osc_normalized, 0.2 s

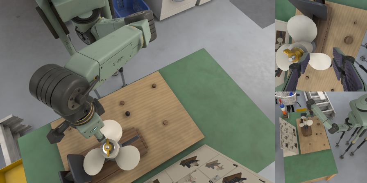R 716 -170 255, 7 -6 -100, -98 -19 -6, 52. Base. Camera 863 -101 736, -37 20 -91, 51 86 -2

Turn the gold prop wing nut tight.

[0.087, 0.095, -0.003, -0.013, 0.011, 0.156, 0.13, 0.000, 0.000, 0.000]
